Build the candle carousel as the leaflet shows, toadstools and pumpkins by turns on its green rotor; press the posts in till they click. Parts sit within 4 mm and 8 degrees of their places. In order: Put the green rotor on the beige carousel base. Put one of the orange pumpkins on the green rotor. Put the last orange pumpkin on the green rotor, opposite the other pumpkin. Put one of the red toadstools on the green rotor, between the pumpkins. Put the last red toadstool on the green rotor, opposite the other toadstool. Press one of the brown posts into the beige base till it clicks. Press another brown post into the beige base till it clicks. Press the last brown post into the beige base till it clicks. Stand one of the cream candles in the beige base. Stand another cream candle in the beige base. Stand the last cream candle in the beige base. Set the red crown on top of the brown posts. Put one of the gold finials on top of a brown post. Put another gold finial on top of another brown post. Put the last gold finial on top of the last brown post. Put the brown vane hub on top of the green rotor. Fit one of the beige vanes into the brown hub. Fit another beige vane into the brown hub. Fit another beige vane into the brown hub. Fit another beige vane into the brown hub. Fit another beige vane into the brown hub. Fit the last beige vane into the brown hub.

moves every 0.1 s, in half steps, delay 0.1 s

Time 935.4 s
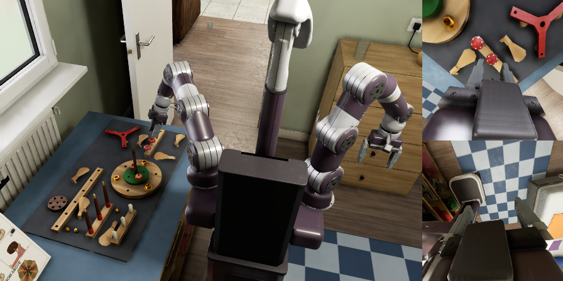C540 R660715480500600500598500479094e618619451 L448766572472595489462500593039e488661531

hold
hold
R504504496 L491490487500500500505
L477476475
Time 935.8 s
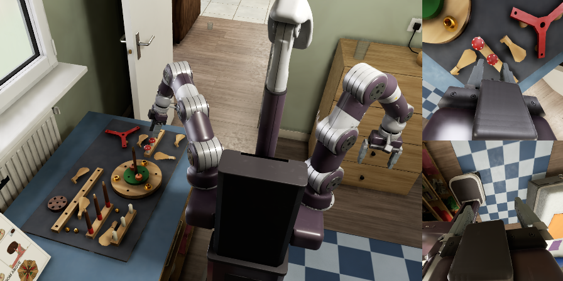C540 R660715479500600500598500479094e618619451 L447766572472595489462500593040e488661531

L464462464
L456454459
L458460459
L464472464
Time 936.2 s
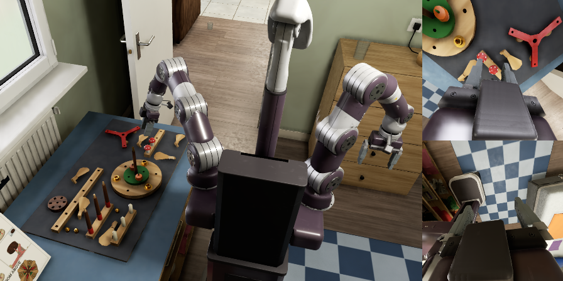C540 R660715479500600500598500479094e618619451 L438757564472596489463499593044e484654525

L473490473
L482504482
L493508489
L501504494500500502500
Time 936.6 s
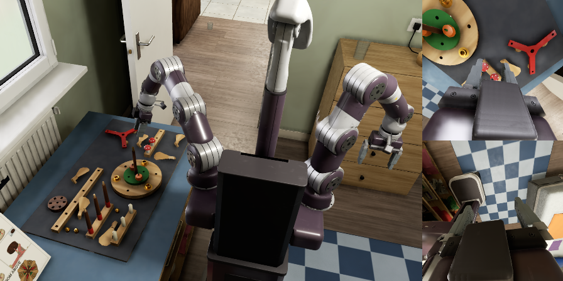C540 R660715479500600500598500479094e618619451 L433756559473596489463500593044e481652521

hold
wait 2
L502500496
hold
hold
